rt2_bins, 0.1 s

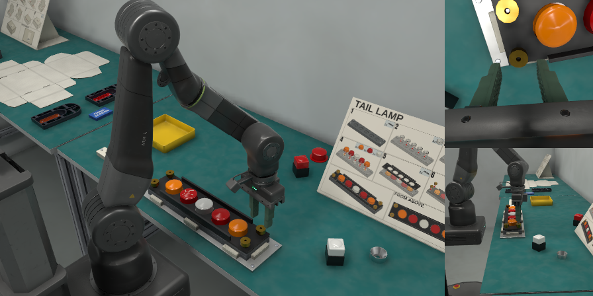R 369 -185 94, 0 0 -100, 13 99 0, 41. Base. Camera -335 -735 902, 60 58 -55, 69 -73 -2

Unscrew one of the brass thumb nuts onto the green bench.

0 128 128 128 128 128 128 161 128 128 128
